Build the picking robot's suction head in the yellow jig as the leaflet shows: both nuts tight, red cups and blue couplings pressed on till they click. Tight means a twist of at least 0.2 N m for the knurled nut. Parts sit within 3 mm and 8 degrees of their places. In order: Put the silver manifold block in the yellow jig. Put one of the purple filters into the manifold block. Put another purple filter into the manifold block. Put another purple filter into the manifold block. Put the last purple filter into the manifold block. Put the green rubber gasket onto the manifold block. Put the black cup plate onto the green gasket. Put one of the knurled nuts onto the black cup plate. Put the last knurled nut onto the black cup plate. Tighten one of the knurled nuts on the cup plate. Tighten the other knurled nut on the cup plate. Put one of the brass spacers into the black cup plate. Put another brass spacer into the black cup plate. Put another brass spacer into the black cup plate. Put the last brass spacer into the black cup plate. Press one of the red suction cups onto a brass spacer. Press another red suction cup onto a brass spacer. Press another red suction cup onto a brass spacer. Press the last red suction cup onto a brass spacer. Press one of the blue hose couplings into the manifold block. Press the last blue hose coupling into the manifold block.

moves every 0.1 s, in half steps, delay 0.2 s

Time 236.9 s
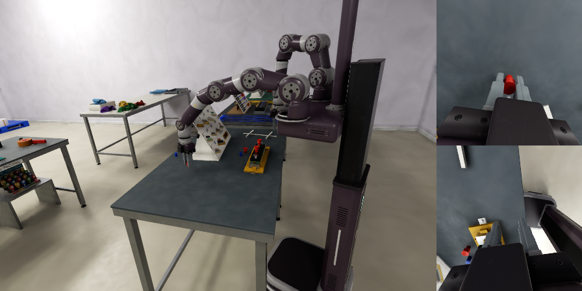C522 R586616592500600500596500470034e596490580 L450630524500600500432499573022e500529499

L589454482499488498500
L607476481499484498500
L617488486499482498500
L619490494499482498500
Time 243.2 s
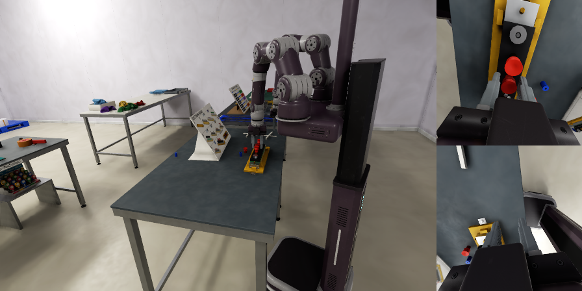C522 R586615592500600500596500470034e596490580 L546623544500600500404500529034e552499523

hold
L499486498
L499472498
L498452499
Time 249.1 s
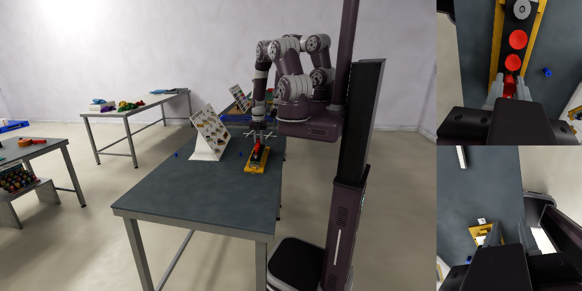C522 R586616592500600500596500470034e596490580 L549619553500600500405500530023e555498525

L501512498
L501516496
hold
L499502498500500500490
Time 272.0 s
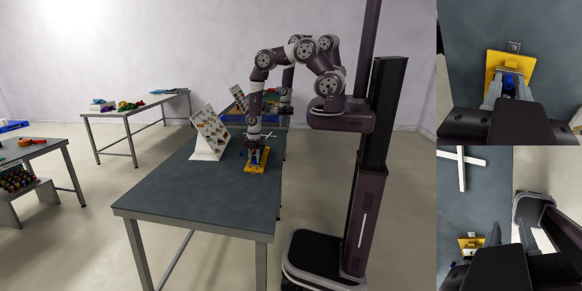C522 R600616607500600500599500489034e612490597 L538631517500600500404500529027e553505509

L485454525
L472478546
L459500566
L454512583
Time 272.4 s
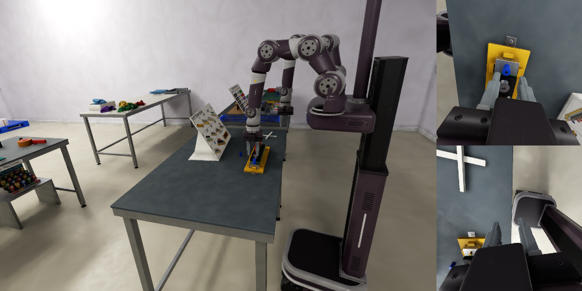C522 R601615607500600500599500489034e612490597 L536622521500600501404500529033e555499510

L458518592
L470518595
L481518597
L489518597
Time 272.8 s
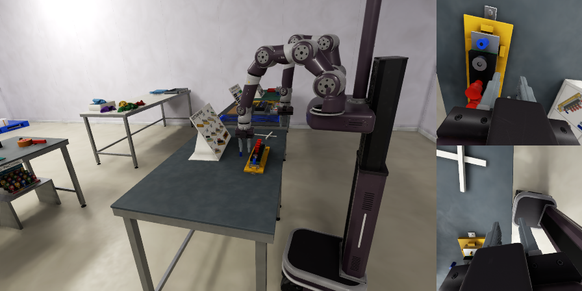C522 R600616607500600500599500489034e612490597 L526625539501600500404501529033e554508520

L496520585
L499522567
L499524540
L499522517
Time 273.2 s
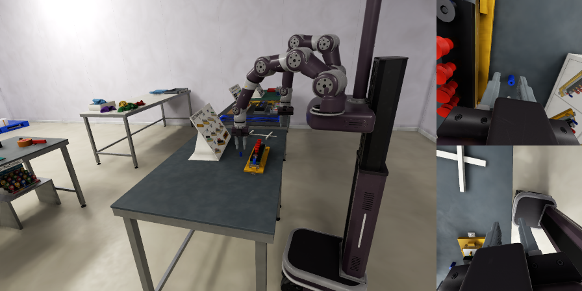C522 R600616607500600500599500489034e612490597 L524629558501600499404501529033e555518529

L501514502
hold
hold
hold
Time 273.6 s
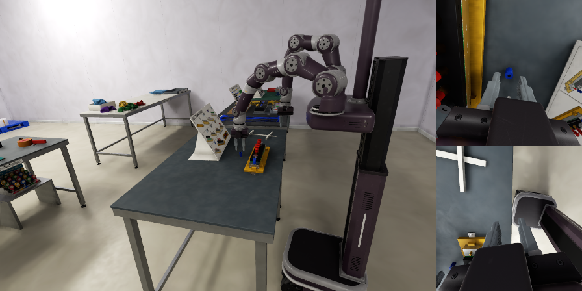C522 R600616607500600500599500489034e612490597 L524633562500600500404500529033e555521531

hold
L501506498
L501516498
L499528498
L499536498
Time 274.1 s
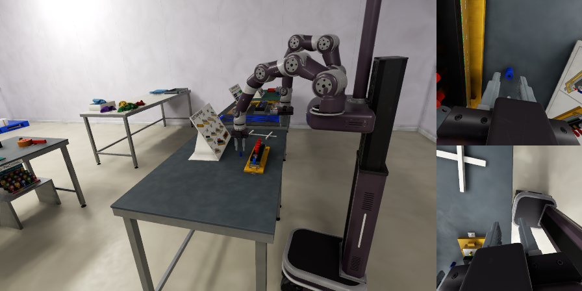C522 R600616607500600500599500489034e612490597 L524634562500600500404500529033e555523531

L501532498
L501520498
L501510498
hold
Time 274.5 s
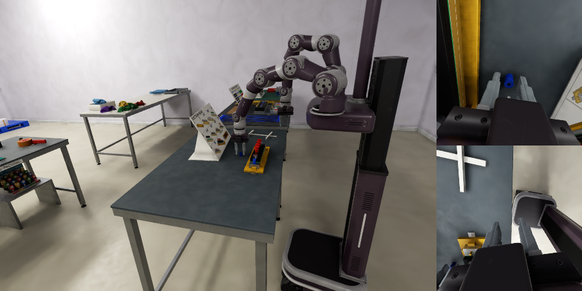C522 R600616607500600500599500489034e612490597 L524641562501600500404500529033e554529531

hold
L502496499498500501466
hold
hold
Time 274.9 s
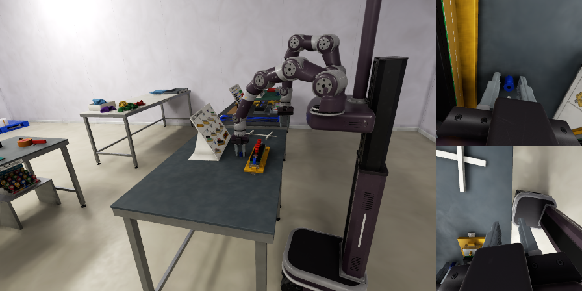C522 R600616607500600500599500489034e612490597 L524642562500600500404500529033e554529531

hold
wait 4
L501500496
hold
hold
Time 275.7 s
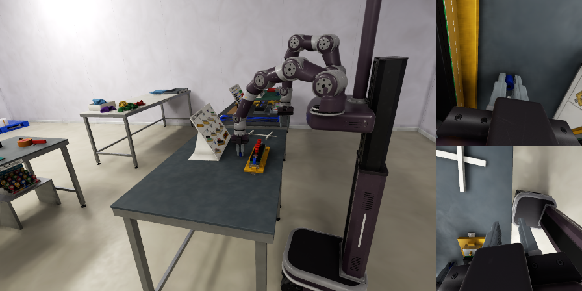C522 R600616607500600500599500489034e612490597 L524642562500600499404500529015e554529532

R501498498
hold
L501498498
L501486498
L501470498
L502444499
L507426504
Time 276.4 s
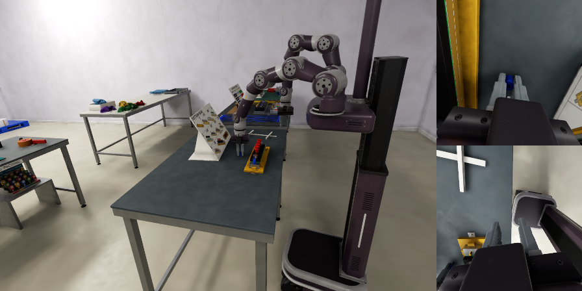C522 R600616607500600500599500489034e612490597 L524640562500600500404500529015e554527531

L523430520
L543448539
L566472555
L583486563
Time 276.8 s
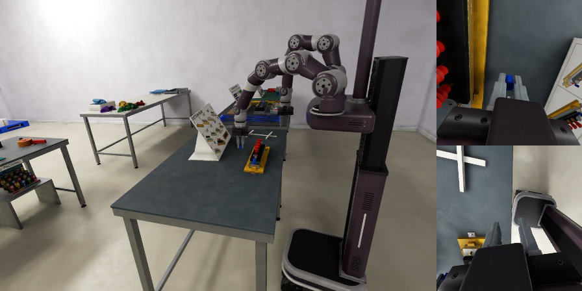C522 R600615607500600500599500489034e612490597 L527627565500600500404500529015e559516533

L599492552502502499500
L602494534
L591500519
L574508511
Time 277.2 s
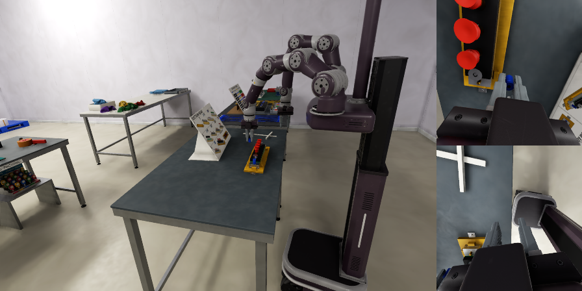C522 R600616607500600500599500489034e612490597 L545624577499600499405499530015e570512540

L545520503
L517524501
L504516499
hold
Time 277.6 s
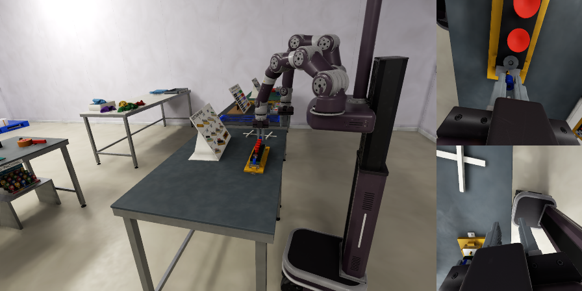C522 R601615607500600500599500489034e612490597 L557627579500600499405500530015e576514542

hold
hold
L501498498
hold
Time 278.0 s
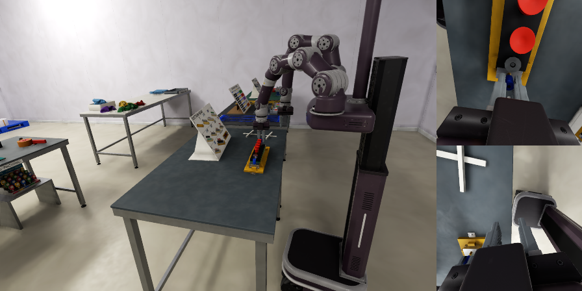C522 R600616607500600500599500489034e612490597 L558628579500600500405500530015e576514542

hold
L499502498
L500508500499500498500
L500512500
